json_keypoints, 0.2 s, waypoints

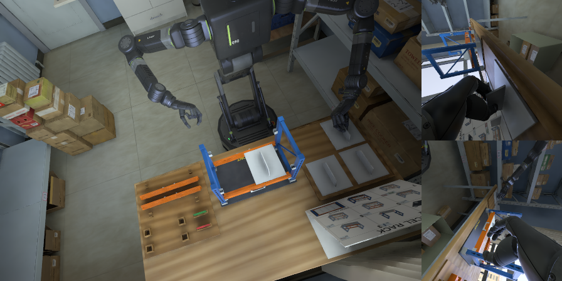R 334 -363 177, 76 0 -65, 1 100 0, 31, tips 15 24 125, 24 70 126, 6 69 125, -10 40 66, -22 39 59. L 563 302 41, 84 -1 -55, 1 100 0, 0, tips 15 -39 124, 23 -53 126, 6 -54 124, -10 -40 63, -21 -40 57. Base. Camera 931 -272 1069, -47 -4 -88, 28 94 -19
{"right": {"points": [242.7, -363.2, 254.6, 334.2, -388.9, 177.1, 334.5, -337.8, 177.3], "thumb": [15.5, 23.5, 124.9], "index": [23.7, 69.8, 125.9], "middle": [6.3, 69.5, 124.9], "ring": [-10.1, 39.9, 66.1], "little": [-21.7, 38.7, 59.5]}, "left": {"points": [462.7, 302.8, 106.9, 563.0, 312.1, 41.1, 562.9, 292.1, 41.1], "thumb": [15.1, -39.1, 123.9], "index": [23.4, -53.0, 125.7], "middle": [5.6, -53.5, 124.2], "ring": [-9.8, -40.4, 62.7], "little": [-20.8, -39.7, 56.7]}, "base": [0.0, 0.0, 0.000]}

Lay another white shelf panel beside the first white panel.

{"right": {"points": [242.1, -363.5, 254.6, 333.7, -389.5, 177.1, 334.0, -337.7, 177.4], "thumb": [15.6, 23.4, 124.9], "index": [23.6, 70.3, 125.9], "ring": [-10.2, 39.9, 66.0], "little": [-21.2, 39.2, 59.2]}, "left": {"points": [462.6, 303.1, 110.5, 563.0, 312.0, 44.6, 562.7, 292.0, 44.6], "thumb": [16.3, -54.5, 118.4], "index": [21.3, -44.1, 122.0], "middle": [5.3, -48.1, 121.7], "ring": [-9.9, -40.5, 60.4], "little": [-20.3, -39.2, 55.4]}, "base": [0.0, 0.6, 0.000]}
